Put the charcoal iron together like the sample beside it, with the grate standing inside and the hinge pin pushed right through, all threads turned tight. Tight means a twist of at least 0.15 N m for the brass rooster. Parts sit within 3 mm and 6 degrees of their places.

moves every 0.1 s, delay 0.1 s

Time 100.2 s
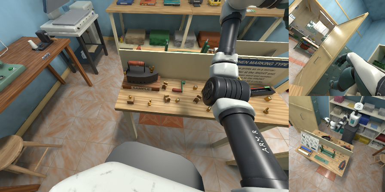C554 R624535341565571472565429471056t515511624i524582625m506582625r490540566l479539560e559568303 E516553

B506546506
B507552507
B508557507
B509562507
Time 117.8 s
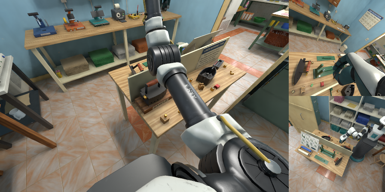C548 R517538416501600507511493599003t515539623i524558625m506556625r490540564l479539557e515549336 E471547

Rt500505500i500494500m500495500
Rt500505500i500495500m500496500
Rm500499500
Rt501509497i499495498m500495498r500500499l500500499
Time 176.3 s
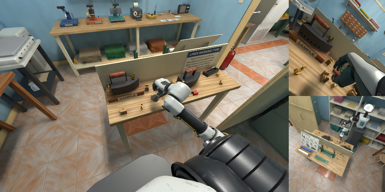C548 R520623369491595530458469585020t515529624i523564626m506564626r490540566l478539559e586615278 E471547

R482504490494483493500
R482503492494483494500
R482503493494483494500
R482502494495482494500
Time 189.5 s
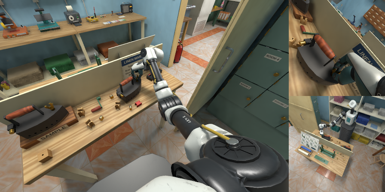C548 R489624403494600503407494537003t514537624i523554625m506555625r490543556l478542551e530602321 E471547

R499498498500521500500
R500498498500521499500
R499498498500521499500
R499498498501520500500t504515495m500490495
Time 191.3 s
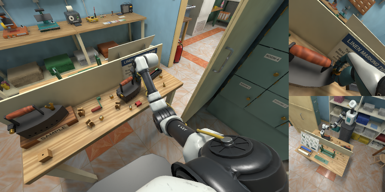C548 R489624404497600505440494580014t514532624i524561625m507562626r490543558l478541551e525610313 E471547

R498495501499500499500r500498506l501499506
R497493502498500498500
R497491502498500498500r500498503l501499504
R497492502498500498500r500500502l500500502
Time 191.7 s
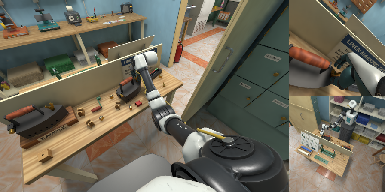C548 R488623405498600503440496580035t515522624i524572625m506572626r490540565l479539558e523609314 E471547

R497492502498500499500
R495493501498500499500
R492495499
R489498499
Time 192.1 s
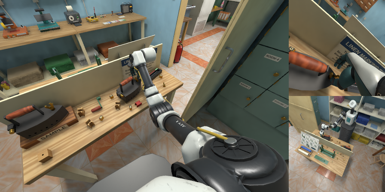C548 R487621406500600501440499580036t515521624i524572625m506572626r490540566l478539560e521605317 E471547

R485499501
R485498506
R487498511t501503500
R493498515
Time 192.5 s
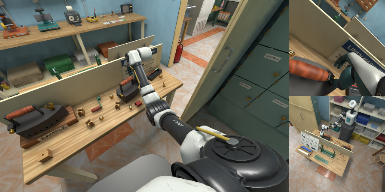C548 R482621408500600500440500580039t515518625i524572625m506572626r490540566l478539560e516603318 E471547

R500498517t500505500
R508498515t499505500
R514498510
R518498504
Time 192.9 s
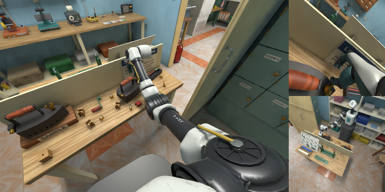C548 R483621414500600500440500580034t517523625i524572625m506572626r490540566l478539560e516597321 E471547

R518498497t497500499
R515499490t498498500
R511499485t498496500
R505498482t499494500
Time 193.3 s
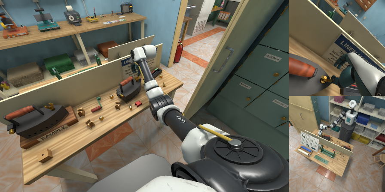C548 R490621412500600501440499580031t514526624i524572625m506572626r490540566l478539560e521600320 E471547

R498498481t500493500
R492499483
R486499487t501495501
R483498493t502496501
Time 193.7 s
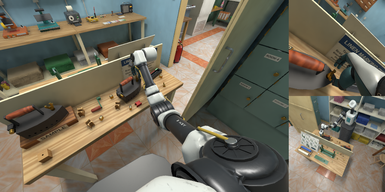C548 R488621407500600501440500580036t512521624i524572625m506572626r490540566l478539560e522604318 E471547

R481498499t503498501
R483498506t504500501
R487498512t505503500
R493498515t504506500
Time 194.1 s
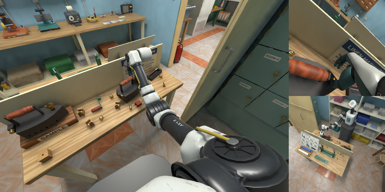C548 R482621408500600500440500580043t514514625i524572625m506572626r490540566l478539560e516603317 E471547

R500498516t502508499
R508498514t500508499
R514497511
R517498505t497504500
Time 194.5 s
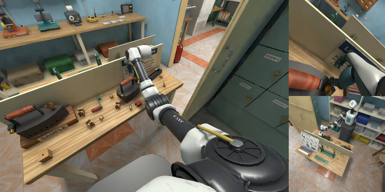C548 R483621414500600500440500580035t519522624i524572625m506572626r490540566l478539560e516597321 E471547

R517498498
R515499490t496499500
R512499485t497496500
R505499482t498494501
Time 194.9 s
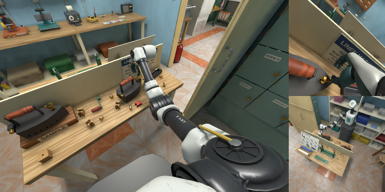C548 R489621413500600501440500580030t515527624i524572625m506572626r490540566l478539560e520599321 E471547

R499499481t500493501
R492499483
R486499486t501494500
R482498492
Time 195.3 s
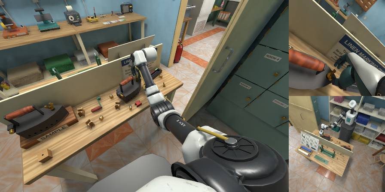C548 R488621407500600501440500580035t513522624i524572625m506572626r490540566l478539560e522604318 E471547

R481498499t503497500
R483497506t504500500
R487497512t505503500
R494498515t504505500
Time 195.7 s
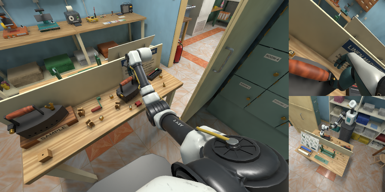C548 R482622407500600500440500580042t514515624i524572625m506572626r490540566l478539560e516603317 E471547

R500498517t502507500
R508498515t500507500
R513498511t498506500
R516498503500496500500t497504500
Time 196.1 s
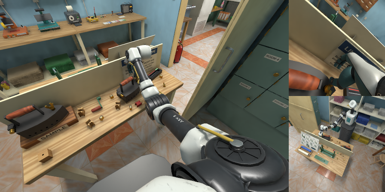C548 R483621414500600500440500580036t519521625i524572625m506572626r490540566l478539560e516597321 E471547

R515498496500489500500t496502500
R513498488501483500500t496499500
R508499482500481500500t497497500
R502499478500480500500t498495500
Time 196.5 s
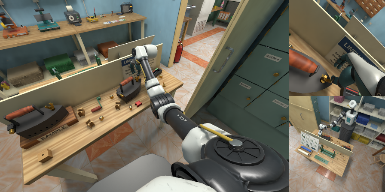C548 R488621412500600501428499569030t515527624i524572625m506572626r490540566l478539560e521597323 E471547

R496499477500480500500t499494500
R492499479500480500500t500494500
R490498484500481500500t502495500
R491497490500485500500
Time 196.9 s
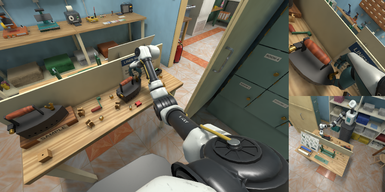C548 R486622404500600501410500544037t511520624i524572625m506572626r490540566l478539560e524600322 E471547

Rt504499501
R498498497499498500500t504501501
Rt505503501
Rt504504500
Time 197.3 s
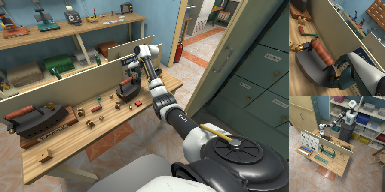C548 R485622403500600500407500537040t514517625i524572625m506572626r490540566l478539560e524598323 E471547

Rt504504500
Rt503504499
Rt502504499
Rt502504499
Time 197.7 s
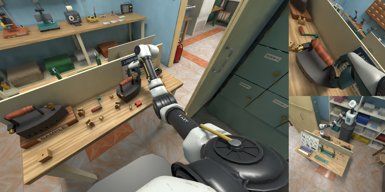C548 R485622403500600500407500537037t516520625i524572625m506572626r490540566l478539560e524598323 E471547

Rt501504500
R500498499500499500500t500502500i500495500m500494500
R503501499498495502500t499500500
R508504500496491504500i500495500m500494500
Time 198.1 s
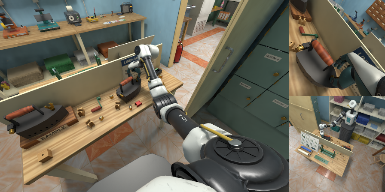C548 R485622403500600500407500536034t516520625i524570625m506569626r490540566l478539560e524598323 E471547

R511507501495489505500i500495500m500495500
R512506502495489505500t500505499i500499500m500498499
R507503500497492504500t500515497i499495498m500495497r500500498l500500498
Rt500505500i500498500m500499500r500499500l501500500
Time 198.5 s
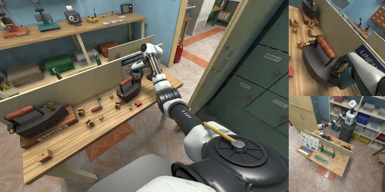C548 R489625403494600492403496522026t516523624i524565625m506564625r490540566l478539559e527593327 E471547

Rt499502501r500500501
Rt499500501i501498501m500498501r500500501l500500501
Rt500503500i500496500m500495500
Rt500505500i500495500
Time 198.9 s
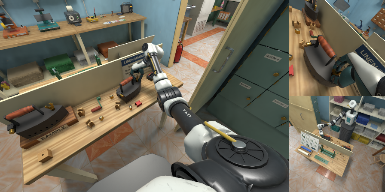C548 R489625403493599492402495521018t515529624i524562625m506561625r490540566l479539560e528592328 E471547

Ri500495500m500495500
Rt500504500i500495500m500495500
Rt500504500i500495500m500495500
Rt500504500i500495500m500501500
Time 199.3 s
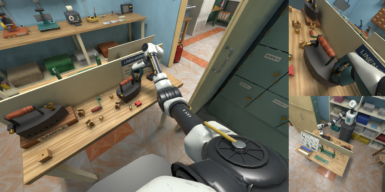C548 R489625403493599492402495521006t515534624i524555626m506556626r490540566l478539560e528592328 E471547

Rt500504500i500495500
Rt501509497i499496498m500494497r500500499l501500499
Rt502519493i497491496m499488495r500500497l501500497
R500499498500501500500t502519492i497490495m499488495
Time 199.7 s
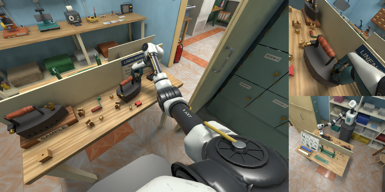C548 R489625403493599492402495521003t515536624i524554626m506556625r490540565l479539559e528592328 E471547

R500498499500505500500m499490495r500500497l501500497
R500498499499510499500r500500497l501500498
R500498499499516498500m500490495r500500497l500500498
R500498499499521498500t503520492i497489495m500489495r500500497l500500498
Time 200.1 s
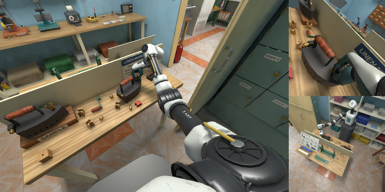C548 R489625403493599492405496530002t515537624i524553625m506555625r490540561l479539555e529594326 E471547

R500498499498527498500t503522491r500500497l500500498
R500498499498531497500t503523490i497488494m499488494l500501498
R499498499498534497500t504525489i497488494m498486493r500501498l500501498
R499498499498534497500
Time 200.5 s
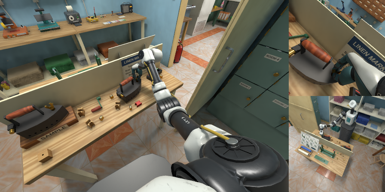C548 R489625404493599492423499563002t514537624i523552625m507556626r491540558l479540553e529602321 E471547

R500498500497535497500i498490495m499485492r499501499l500501499
R501498500497535497500
R501498500497536497500t507526488i498491496r499501499l500501499
R500499499498535496500
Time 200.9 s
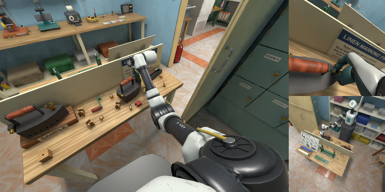C548 R489625404492599492461504592002t512536624i523550623m507557626r490541557l478541552e523607316 E471547

R500499499498535496500t509526488i498494497m498483491r500501499
R501498500497535496500
R501498500497535497500
R501498499497534497500
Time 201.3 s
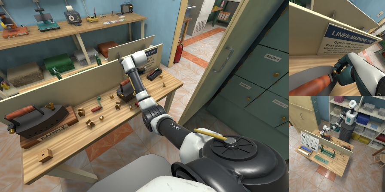C548 R489625404492599492508508599002t512536623i522550623m503556625r490542556l478542551e513606313 E471547

R501498498498530497500
R501498498498524497500
R501498498498518498500
R501498498498512499500t512527488i499495498r500501499
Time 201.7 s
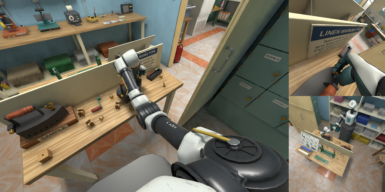C548 R489625405493599493545510589002t510536623i522549623m503557626r490542556l478542551e506602313 E471547

R500498498499507499500
Ri500497499
hold
hold
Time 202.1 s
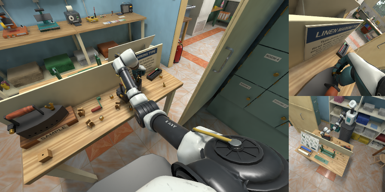C548 R489625405493599493552510585002t509535623i522548623m503557626r490543556l478542551e504600314 E471547

hold
Rt514528488m502482491
hold
R498498499
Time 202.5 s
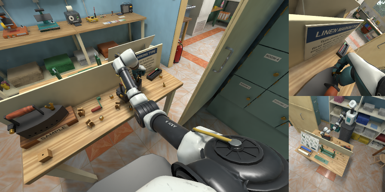C548 R489625405493599492552510585002t510535623i523548623m505557626r490543556l478542551e504600314 E471547

hold
Rt514528487m498482490
hold
hold
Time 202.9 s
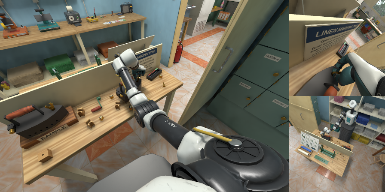C548 R489625405493599492552510585002t512536623i523549623m508557625r490543556l478542551e504599315 E471547

Rt507515495i499498499m497490495
Rt499500500i500499500m499500500
Rt500498500i500502500m499502500
Rt501496500i500504500m500504500
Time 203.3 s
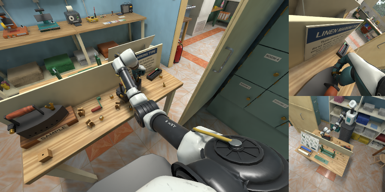C548 R489625405493599492552510585004t510534624i523549623m508558626r490543556l478542551e504599314 E471547

Rt502491500i502513501m500510500r500499502l500499501
Rt504488500i501517501m499511499r500498506l501497503
Rt503494501i500514502m499507500r500499504l501498505
Rm499502500r500499503
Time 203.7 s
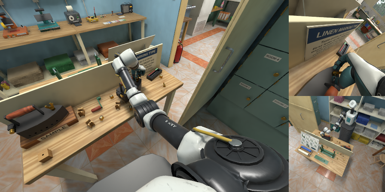C548 R489625405493599492552510584026t513525624i524563624m507568625r490541559l479539553e504599314 E471547

Rt501501500r500499505l500500502
Rt501501500i500501500l500500502
R500493499r500500504
R500485500l500500502
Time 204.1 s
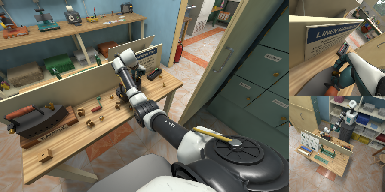C548 R489625405493599492552511584028t515525624i523568625m507569625r490540565l478539557e504599315 E471547

R501475501
R502467501l500500502
R503463501t500488500i500512500m500512500
R503460502t500484500i500516500m500516500l501500501
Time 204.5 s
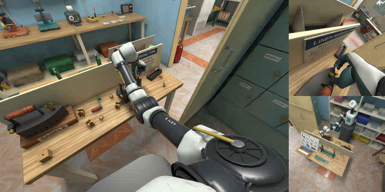C548 R490613406493599492552510584033t515523625i524571625m507571626r490540566l478539559e503594318 E471547

R502461502
R502462501
R502467501
R501475500
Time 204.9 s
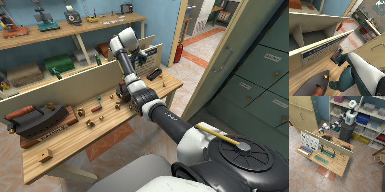C548 R491600407493599492553510584059t515509624i524584625m507584625r490540566l479539559e502588321 E471547

R500484500
R500491499
hold
hold
